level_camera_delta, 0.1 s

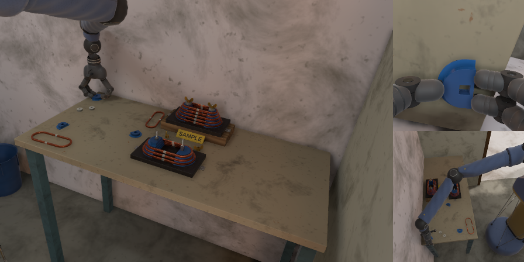R -433 696 1432, 1 100 4, -98 0 19, 30, tips 0 -27 157, 15 26 159, -15 25 160. Base. Camera 702, 4 51 86, 100 -9 0

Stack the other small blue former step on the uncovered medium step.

R505484496500500500484t500507498i500493498m500493498 B500500500
